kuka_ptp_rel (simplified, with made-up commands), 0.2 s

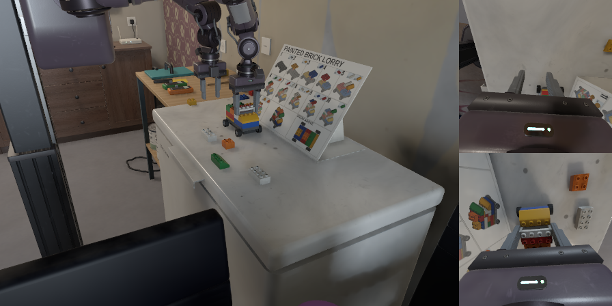R joints 95 12 -118 75 -64 11 64, 538 -64 84, 0 1 -100, -100 0 0, 63. L joints 98 25 -118 94 -65 5 68, 480 106 96, 0 0 -100, 100 -2 0, 44. Torso joints 812. Base. Camera 6 -997 475, 40 79 -46, 89 -45 0

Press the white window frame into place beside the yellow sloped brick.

R: PTP_REL {A1 -0.51, A2 -0.27, A3 -0.24, A4 -0.81, A5 0.31, A6 0.02, A7 -0.41}
R: GRIP(51.3)
L: PTP_REL {A1 -0.05, A2 -0.14, A3 -0.03, A4 -0.32, A5 0.01, A6 0.14, A7 -0.16}
